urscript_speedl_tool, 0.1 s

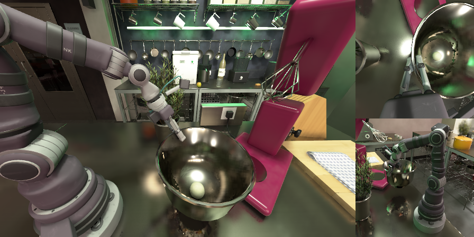R 3 217 273, 46 89 5, 56 -25 -79, 7. Camera 411, 0 51 86, 100 0 0

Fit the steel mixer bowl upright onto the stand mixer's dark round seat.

speedl(in_tool([0.133, 0.070, 0.084, 0.28, 0.16, -0.62]), a=5)
rq_move(254)
